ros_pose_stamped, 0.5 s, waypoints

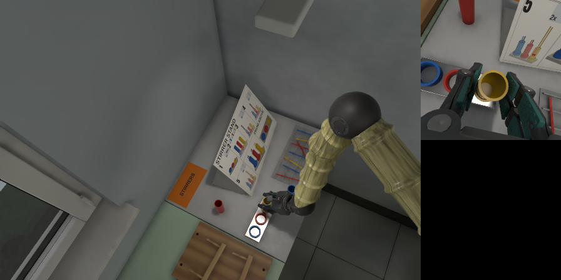R 677 -341 85, 58 1 -82, 2 -100 0, 40. Base. Camera 528 32 1467, 33 -34 -88, -86 -49 -13
pose: {position: {x: 0.6765, y: -0.3409, z: 0.0853}, orientation: {x: -0.953, y: -0.012, z: -0.302, w: 0.003}}
gripper: {position: 0.0396}
base: {forward: 0.0000, left: 0.0000, turn_left: 0.000}

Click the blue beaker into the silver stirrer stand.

pose: {position: {x: 0.6281, y: -0.3569, z: 0.1453}, orientation: {x: -0.955, y: -0.008, z: -0.297, w: 0.002}}
base: {forward: 0.0002, left: 0.0000, turn_left: 0.000}
